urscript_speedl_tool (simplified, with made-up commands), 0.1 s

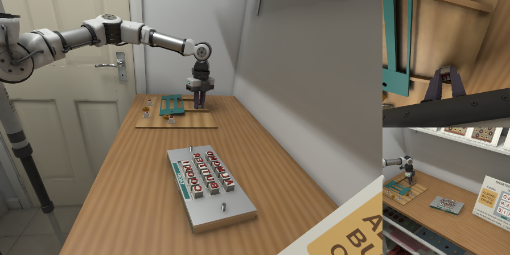R 50 302 804, 0 100 0, 86 0 52, 17. Base. Camera 329, 2 45 89, 100 -5 0

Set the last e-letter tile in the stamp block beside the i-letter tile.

speedl(in_tool([0.000, 0.000, -0.064, 0.00, 0.00, 0.00]), a=5)
rq_move(255)
set_base([0.000, 0.000, 0.00])
